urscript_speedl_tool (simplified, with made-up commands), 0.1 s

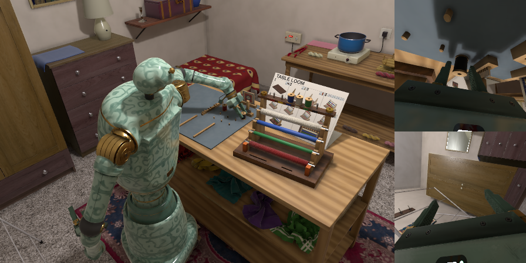R -659 1101 993, -52 -41 75, 10 85 53, 110. L 211 949 1557, 48 82 -32, 56 0 83, 42. Base. Camera 1767, -4 56 83, 100 7 0

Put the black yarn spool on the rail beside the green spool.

right: speedl(in_tool([0.000, 0.000, 0.000, 0.00, 0.00, 0.00]), a=5)
right: rq_move(0)
left: speedl(in_tool([0.000, 0.000, 0.000, 0.00, 0.00, 0.00]), a=5)
left: rq_move(208)
set_base([0.000, 0.000, 0.00])
